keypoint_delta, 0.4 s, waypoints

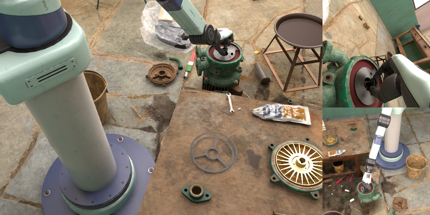R 217 870 1035, 38 92 5, 42 -22 88, 10, tips 13 28 124, 16 61 124, 7 45 63, -10 43 56, -22 42 51. Camera 1187, -5 77 64, 100 6 0

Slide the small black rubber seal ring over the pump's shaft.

R502503505502498507494503490t506529489i504479491m500500501r500500500l501500501
